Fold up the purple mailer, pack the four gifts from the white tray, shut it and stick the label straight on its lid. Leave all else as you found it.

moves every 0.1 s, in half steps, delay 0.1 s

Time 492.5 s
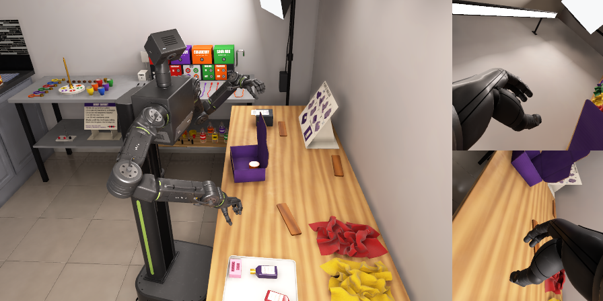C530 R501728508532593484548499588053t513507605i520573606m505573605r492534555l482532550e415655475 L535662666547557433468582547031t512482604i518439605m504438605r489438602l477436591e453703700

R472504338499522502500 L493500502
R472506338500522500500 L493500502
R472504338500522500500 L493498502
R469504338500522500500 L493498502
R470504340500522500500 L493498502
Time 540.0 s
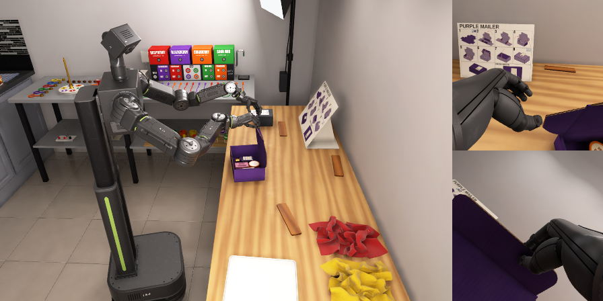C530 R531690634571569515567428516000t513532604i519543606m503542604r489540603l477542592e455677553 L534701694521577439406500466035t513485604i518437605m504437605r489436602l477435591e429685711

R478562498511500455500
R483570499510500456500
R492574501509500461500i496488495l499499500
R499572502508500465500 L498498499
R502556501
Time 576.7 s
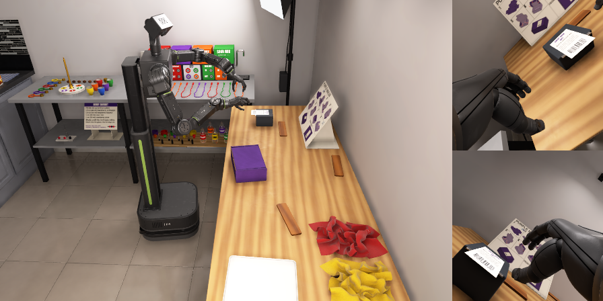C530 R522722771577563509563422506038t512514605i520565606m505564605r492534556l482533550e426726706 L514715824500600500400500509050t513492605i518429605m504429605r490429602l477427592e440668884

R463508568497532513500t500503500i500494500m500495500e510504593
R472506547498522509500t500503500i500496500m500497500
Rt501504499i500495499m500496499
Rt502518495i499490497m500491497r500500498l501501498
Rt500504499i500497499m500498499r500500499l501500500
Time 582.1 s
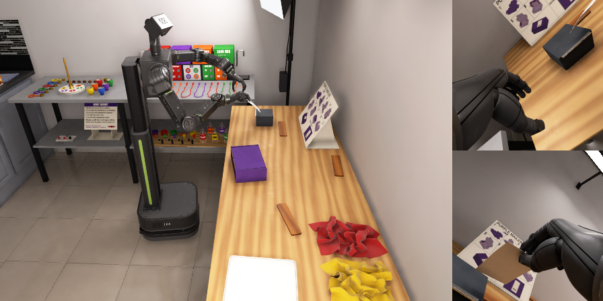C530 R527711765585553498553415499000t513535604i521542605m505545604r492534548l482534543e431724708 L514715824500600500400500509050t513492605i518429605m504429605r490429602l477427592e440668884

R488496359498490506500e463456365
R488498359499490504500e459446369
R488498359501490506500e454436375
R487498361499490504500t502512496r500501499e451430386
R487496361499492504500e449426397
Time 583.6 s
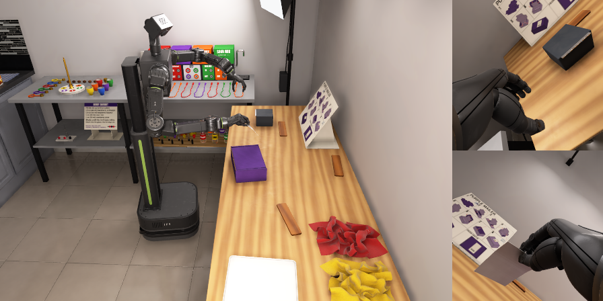C530 R521711679580558511558419508000t513535604i521543605m505545605r491536547l482535542e400701660 L514715824500600500400500509050t513492605i518429605m504429605r490429602l477427592e440668884

R484502361501506496500e508544538
R484502364t503512495m499494497e524530527
R486502365501504496500e533512514
R487498376501504496500e539500503
R489498393501504496500
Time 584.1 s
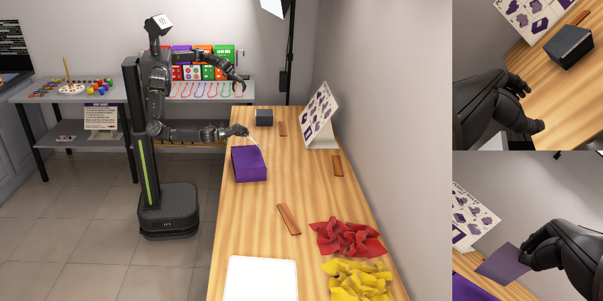C530 R519711649582556509556417506000t513535604i521543606m505545605r491536547l482535542e401709667 L514715824500600500400500509050t513492605i518429605m504429605r490429602l477427592e440668884

R491496431
R495496465
hold
hold
R497498503
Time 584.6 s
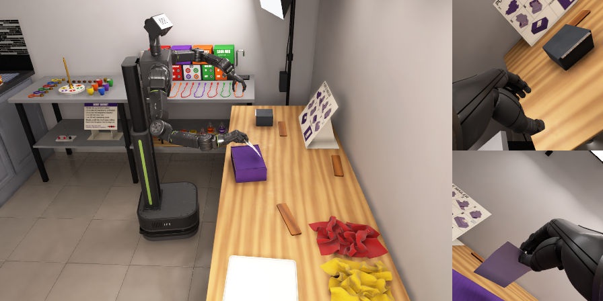C530 R518711635583555509554416505000t513535604i521543606m505545605r491536547l482535542e406708666 L514715824500600500400500509050t513492605i518429605m504429605r490429602l477427592e440668884

hold
hold
Ri497492496
R497498503
R498498506
hold
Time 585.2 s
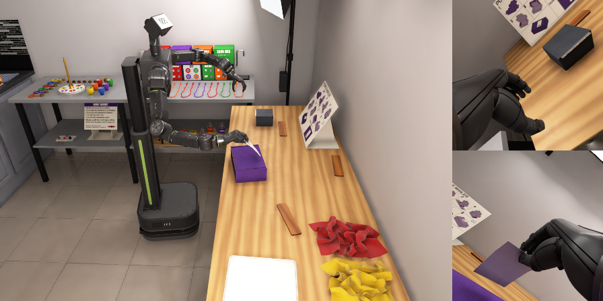C530 R518711635583555508554416505000t513535604i520543605m505545605r491536547l482535542e406708666 L514715824500600500400500509050t513492605i518429605m504429605r490429602l477427592e440668884

hold
hold
hold
R496516505500508500500t504522489i496486493m500490494r500500501l500500501
R494532508500514500500t507534477i494479488m499483489
R491544508503516500500t508538472i493477486m498481487
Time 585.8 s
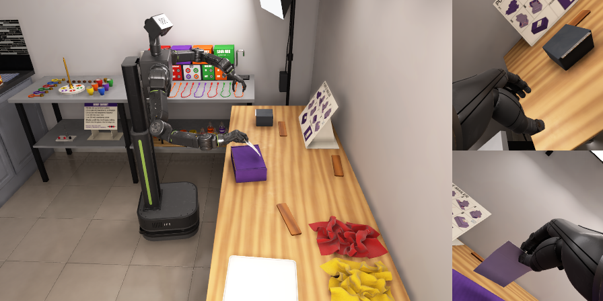C530 R518712635583555508554416504000t513536604i520543605m505545604r491536547l482535543e405708666 L514715824500600500400500509050t513492605i518429605m504429605r490429602l477427592e440668884

R487544507503512500500i492477486m496480487
R479540504i493476486r500501499
R473536501500504500500l500500499
R470534499
R470534499
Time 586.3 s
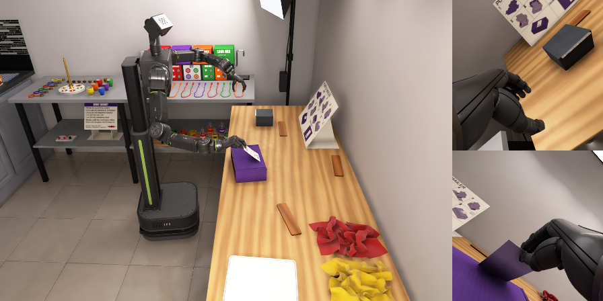C530 R515721636584555502555416499000t513537603i520542605m505544604r491536547l481535543e403714672 L514715824500600500400500509050t513492605i518429605m504429605r490429602l477427592e440668884

R472536500
R476538501
R480538499
R483536499t506530482i495481490m498485491
R493524499498500509500t502511495i498493497m499495497
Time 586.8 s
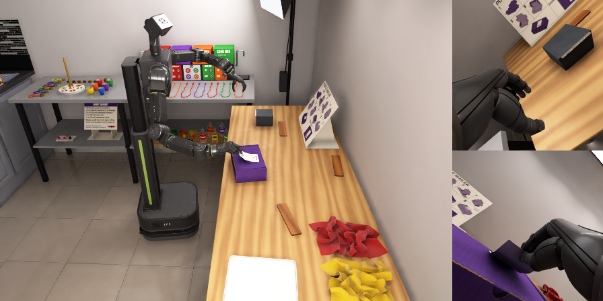C530 R510729636584555501555416499000t513537603i520542605m505544604r491537547l481535542e401717676 L514715824500600500400500509050t513492605i518429605m504429605r490429602l477427592e440668884

R502510501499500517500t500499500i500501500m500501500
R509496502498500524500t500499500i500501500
R512492502499500527500
R514492501496500533500m500500499
R514494501496500540500t500497500i500504500m500504500
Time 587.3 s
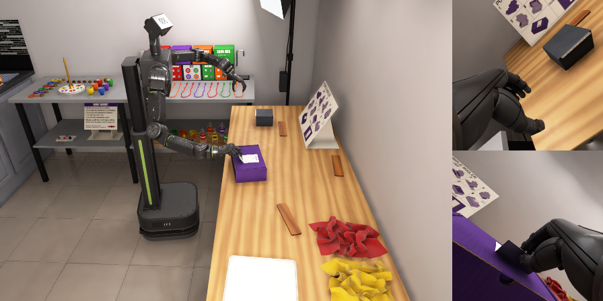C530 R510732635577564501564423499000t513534604i520544606m505545605r491537547l481535542e399713671 L514715824500600500400500509050t513492605i518429605m504429605r490429602l477427592e440668884

R516496503495500545500t500489500i500514500m500511500r500500502l500500502
R516498503496500546500t500492501i500507499m500505500r500498505l500499503
R516502505496498546500t499485501i500508499m500507500r500499504
R517504508496498546500t500483502i500504500m500505501r500498505l501499504
R512508507496500546500t501481502i500504500m500504501r500499504e573360464
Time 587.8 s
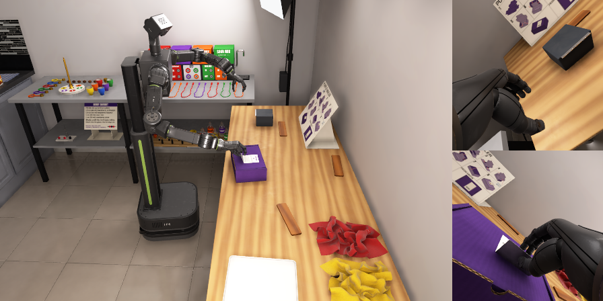C530 R513732636555584499584445502009t512531602i520553605m506553605r492535551l481534545e401687652 L514715824500600500400500509050t513492605i518429605m504429605r490429602l477427592e441668883

R507508501496500543500t503481502e568396483
R502510494496502543500t505483503l500500501e552446496
R503502490495502545500t504492501r500500501l500500501e540486504
R499506494493502546500t502498501l500500501
R500506497494502549500t500502500l500500501
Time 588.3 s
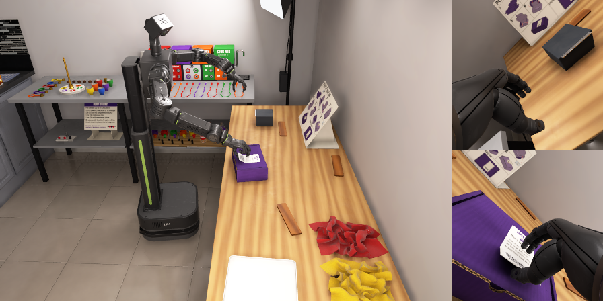C530 R515734636526596497596474504035t515510605i520557605m506557606r492534555l482533548e414668648 L514716824499600500400499509050t513492605i518429605m504429605r490429602l477427592e441669884

R502508501495502547500t499504500
R503508503495502545500t498502500i500503500m500503500
R502506504495500535500t497495500i500510500m500510500l501500501
R497504503498500522500t497488499i500515500m500515500
R490502502t497486499i500519501m500514500
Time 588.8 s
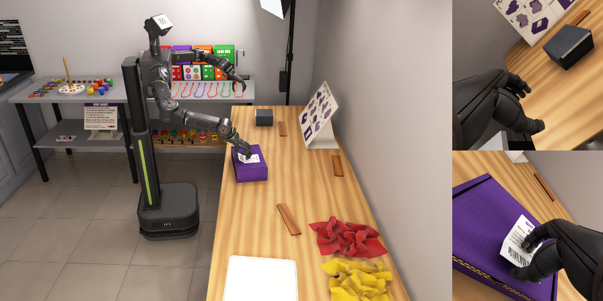C530 R515736636494600493600506503035t515511605i520559605m506560606r492534555l482533549e423675651 L514715824500600500400500509050t513492605i518429605m504429605r490429602l477427592e440669884

R487502503t499492499i500519500m500512500
R487504503t500501500i501517499m500509499
R490506502i501515498m500503499
R490506502i501512499m500499500
R490506502i501509499
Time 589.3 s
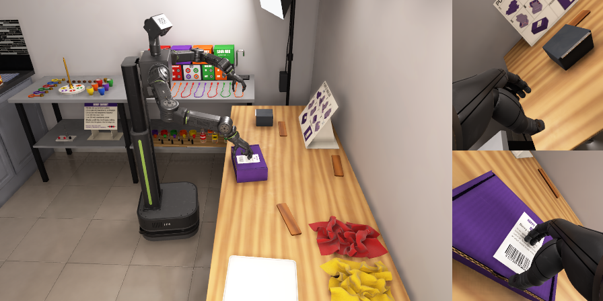C530 R513735636490599492599510503061t512502604i519576605m506577605r492534555l482533550e423674651 L514715824500600500400500509050t513492605i518429605m504429605r490429602l477427592e441669883

R487504503
R487504503i501504499
Ri501501500
R492504504i501498501
Ri500496501
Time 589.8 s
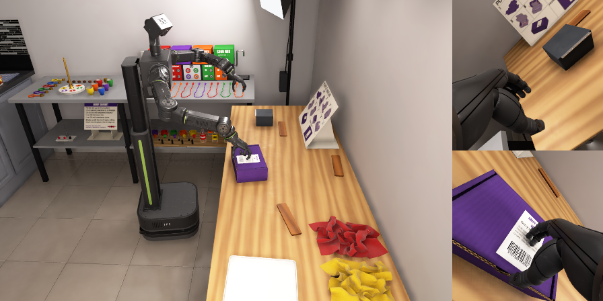C530 R511735635490599492599510503063t512504604i520583604m506575605r492534555l482533550e421672650 L514715824500600500400500509050t513492605i518429605m504429605r490429602l477427592e441669883

Ri500494501
Ri500492501
Ri500490501
R499500502502496501500i500490501
R506486499507486501500i500490501
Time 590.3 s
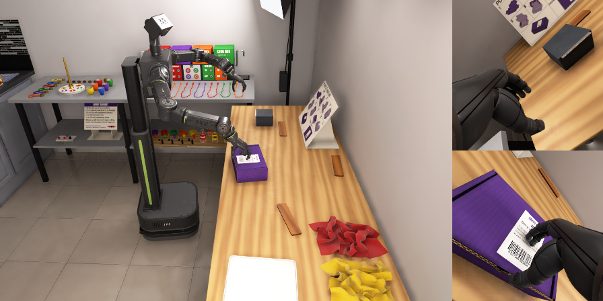C530 R511735635490599492599510503061t512504604i520579605m506575605r492534555l482533550e421672650 L514715824500600500400500509050t513492605i518429605m504429605r490429602l477427592e440669884

R520474498514476499500i500492501
R538470500513468493500i500498500
R552480506512464489500i500502500
R546500509506470489500i500504500
R535516511503480490500
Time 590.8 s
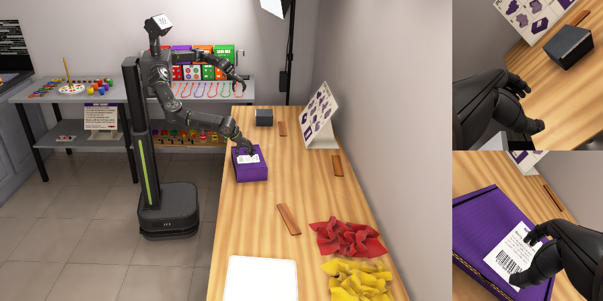C530 R518731635494600499597506521057t512504604i520572605m506575605r492534555l482533550e427676654 L514715824500600500400500509050t513492605i518429605m504429605r490429602l477427592e440669884

R518530507501490493500
R505532504
R499522502
R496506502
R493488502
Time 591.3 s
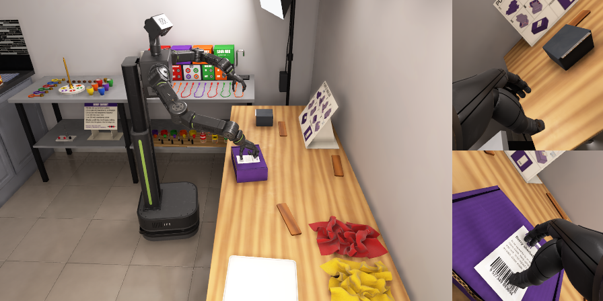C530 R521735636499600500596501528058t513504604i520575605m505575605r492534555l482533550e434681658 L514715824500600500400500509050t513492605i518429605m504429605r490429602l477427592e440668884

R487468503
R470446512500500500500
R449430525
R429422540
R416420550501500498500
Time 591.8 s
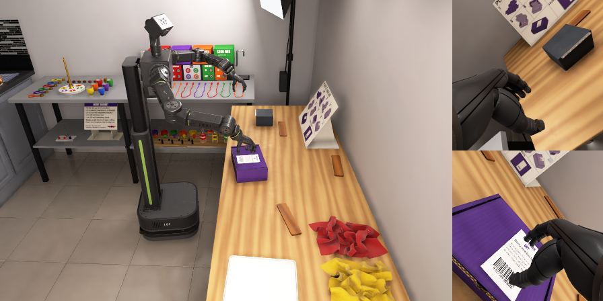C530 R517728638499600499596501528058t513504604i520575606m506575605r492534555l482533550e427676653 L514715824500600500400500509050t513492605i518429605m504429605r490429602l477427592e440669884

R412420558501498498500
R412422560
R419428555
R429440546504500501500
R450460529
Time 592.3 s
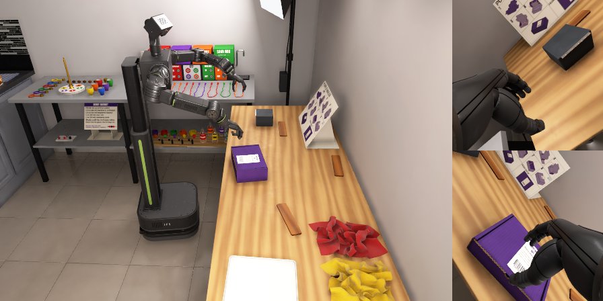C530 R500712648500600498596500529058t513504604i520575606m506575605r492534555l482533550e409647646 L514715824500600500400500509050t513492605i518429605m504429605r490429602l477427592e440669884

hold
hold
hold
R497498500
hold
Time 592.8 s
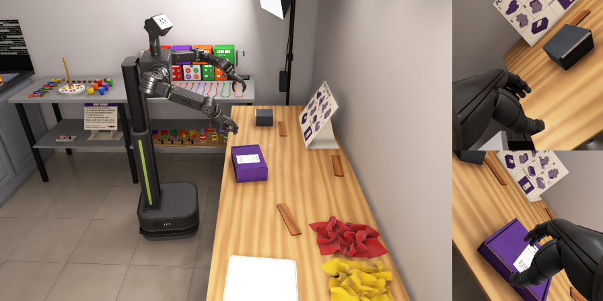C530 R495709651500600500596500528058t513504604i520575606m506575605r492534555l482533550e405638648 L514715824500600500400500509050t513492605i518429605m504429605r490429602l477427592e441669884

hold
hold
hold
hold
hold
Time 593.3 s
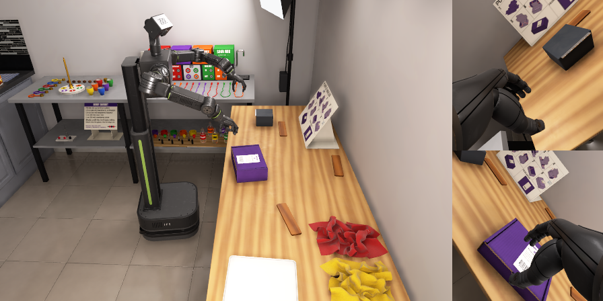C530 R495708651500600500596500528058t513504604i520575606m506575605r492534555l482533550e405638648 L514715824500600500400500509050t513492605i518429605m504429605r490429602l477427592e440669884

hold
hold
hold
hold
hold
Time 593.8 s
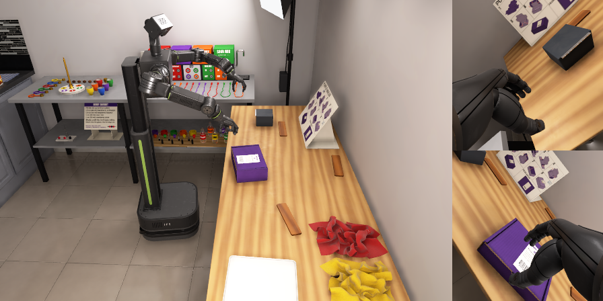C530 R495708651500600500596500528058t513504604i520575606m506575605r492534555l482533550e405638648 L514715824500600500400500509050t513492605i518429605m504429605r490429602l477427592e440669884

done
